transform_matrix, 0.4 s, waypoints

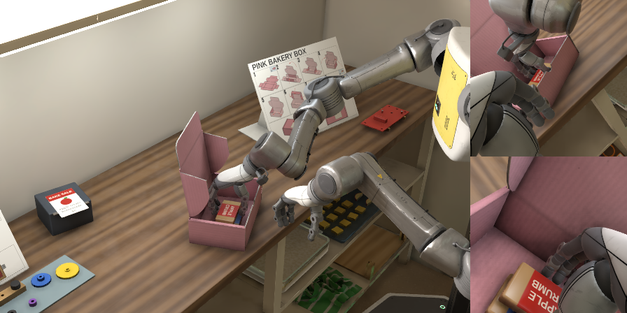R 701 137 36, 1 0 -100, 99 -17 1, 59, tips 12 12 134, 25 87 136, 7 87 135, -11 87 132. L 514 324 131, 0 0 -100, -69 73 0, 64, tips 12 -11 133, 25 -91 135, 6 -91 136, -11 -91 131. Base. Camera 622 1549 1063, 4 -86 -52, -100 -5 2
right matrix: 0.171 0.985 0.005 0.701 0.985 -0.171 0.000 0.137 0.001 0.005 -1.000 0.036; gripper: 0.059; thumb: 0.012 0.012 0.134; index: 0.025 0.087 0.136; middle: 0.007 0.087 0.135; ring: -0.011 0.087 0.132
left matrix: -0.726 -0.688 0.001 0.514 -0.688 0.726 -0.002 0.324 0.000 -0.002 -1.000 0.131; gripper: 0.064; thumb: 0.012 -0.011 0.133; index: 0.025 -0.091 0.135; middle: 0.006 -0.091 0.136; ring: -0.011 -0.091 0.131
base: 0.000 0.000 0.000

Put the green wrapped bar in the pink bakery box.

right matrix: 0.171 0.985 0.005 0.701 0.985 -0.171 0.000 0.138 0.001 0.005 -1.000 0.047; gripper: 0.063; thumb: 0.012 0.010 0.134; index: 0.025 0.092 0.136; middle: 0.007 0.091 0.135; ring: -0.011 0.091 0.132
left matrix: -0.726 -0.688 0.002 0.514 -0.688 0.726 -0.002 0.324 0.000 -0.002 -1.000 0.131; thumb: 0.012 -0.012 0.134; middle: 0.006 -0.090 0.135; ring: -0.011 -0.092 0.131
